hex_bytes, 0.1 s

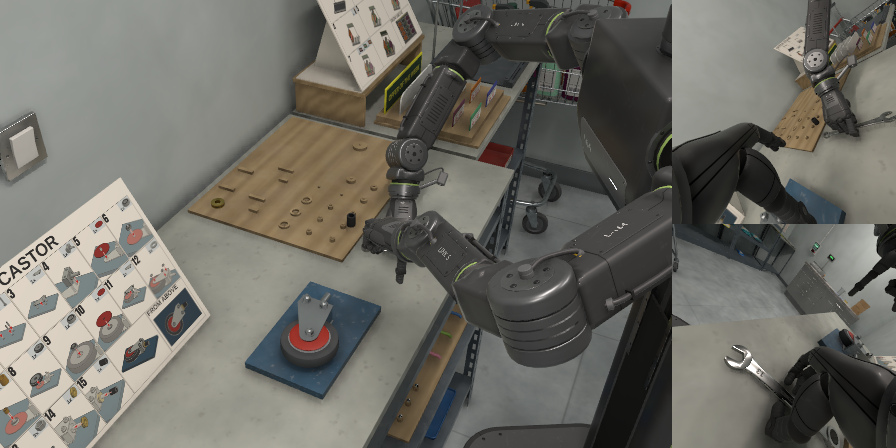R 143 940 1126, 0 100 0, -12 0 -99, 14, tips 14 21 91, 14 58 91, 5 36 62, -9 34 56, -18 33 50. L 85 793 944, -15 95 26, 46 30 -84, 81, tips 13 10 103, 20 -86 105, 5 -90 106, -8 -34 55, -18 -33 50. Base. Camera 938, 0 61 79, 100 0 0

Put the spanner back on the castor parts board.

7FE804811800800800D37800800800800800800800800800800800800800800800800800800800800800008800800800800800800800800800800800800800800800800800800
